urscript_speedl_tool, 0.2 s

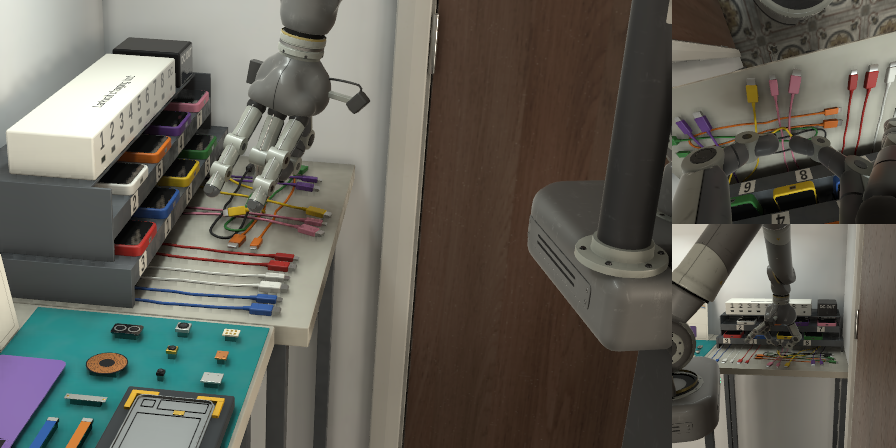R -61 507 1333, -16 99 -3, -38 -9 -92, 11, tips 0 -18 158, 30 125 157, 0 16 160, -30 125 157. Base. Camera 1415, 2 39 92, 100 -4 0

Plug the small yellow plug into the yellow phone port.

speedl(in_tool([-0.044, 0.033, 0.038, -0.06, 0.27, -1.36]), a=5)
rq_move(236)
set_thumb([0.000, 0.000, 0.000])
set_index([0.000, 0.000, 0.000])
set_middle([0.000, 0.000, 0.000])
set_ring([0.000, 0.000, 0.000])
set_base([0.000, 0.000, 0.00])
